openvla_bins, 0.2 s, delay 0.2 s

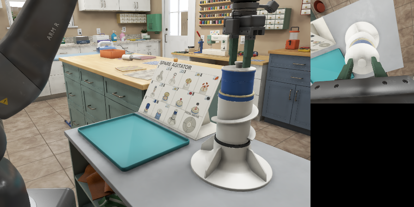R 235 -116 663, 2 95 31, 37 28 -89, 45. Base. Camera 437, -2 -95 -31

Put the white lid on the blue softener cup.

125 111 120 128 128 128 105 128 128 128
